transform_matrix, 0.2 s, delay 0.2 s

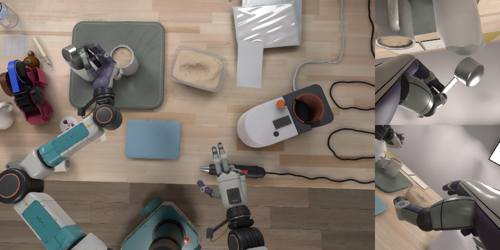R 448 169 1086, 26 42 -87, 46 73 50, 85, tips 82 26 99, 24 124 108, 4 129 114, -8 29 64, -16 31 56. L 400 709 1126, 18 86 47, -62 -27 73, 0, tips 16 -41 122, 22 -54 121, 4 -51 123, -12 -46 117, -28 -50 106. Camera 407 262 1957, 7 8 -99, 73 -69 0
right matrix: -0.848 0.460 0.264 0.448 0.531 0.735 0.423 0.169 0.000 0.499 -0.867 1.086; gripper: 0.085; thumb: 0.082 0.026 0.099; index: 0.024 0.124 0.108; middle: 0.004 0.129 0.114; ring: -0.008 0.029 0.064; little: -0.016 0.031 0.056
left matrix: -0.762 -0.621 0.181 0.400 0.426 -0.272 0.863 0.709 -0.487 0.735 0.473 1.126; gripper: 0.000; thumb: 0.016 -0.041 0.122; index: 0.022 -0.054 0.121; middle: 0.004 -0.051 0.123; ring: -0.012 -0.046 0.117; little: -0.028 -0.050 0.106

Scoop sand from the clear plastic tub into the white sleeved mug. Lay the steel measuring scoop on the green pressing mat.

right matrix: -0.848 0.460 0.264 0.447 0.531 0.734 0.423 0.169 0.000 0.499 -0.867 1.086; thumb: 0.082 0.027 0.100; ring: -0.009 0.029 0.064; little: -0.015 0.031 0.056
left matrix: -0.747 -0.646 0.154 0.403 0.407 -0.261 0.875 0.702 -0.525 0.717 0.458 1.129; thumb: 0.015 -0.069 0.106; index: 0.020 -0.039 0.115; middle: 0.004 -0.046 0.120; ring: -0.011 -0.041 0.116
